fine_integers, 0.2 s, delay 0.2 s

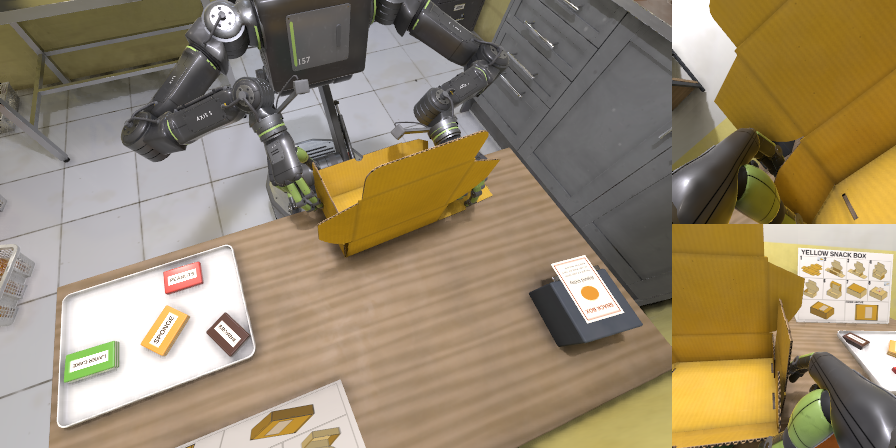R 468 -141 886, 25 50 -83, 93 -36 7, 83, tips 15 -3 124, 23 95 125, 6 95 125, -10 40 67, -22 39 60. L 604 151 871, 62 1 -79, -79 -2 -62, 38, tips 13 9 124, 19 -35 106, 4 -55 125, -10 -40 66, -21 -39 60. Base. Camera 840 -239 1447, -43 17 -89, 35 94 1
46809,-14093,88610,-22628,-15953,-7476,8280,1513,-256,12441,2311,9503,12545,601,9544,12500,-987,4019,6659,-2158,3941,5966,60446,15067,87059,-18565,18174,-6264,3838,1346,862,12394,1854,-3485,10586,422,-5468,12480,-983,-3983,6631,-2117,-3909,5987,0,0,0

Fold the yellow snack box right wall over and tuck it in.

50373,-13877,89881,-22734,-17052,-9475,8275,1516,-212,12450,2416,9549,12542,599,9558,12500,-1002,4009,6613,-2139,3950,5965,60757,15209,85481,-18427,17980,-6356,4039,1591,1200,12329,1782,-3248,10350,423,-5453,12462,-973,-4003,6714,-2087,-3912,5974,2,1,1
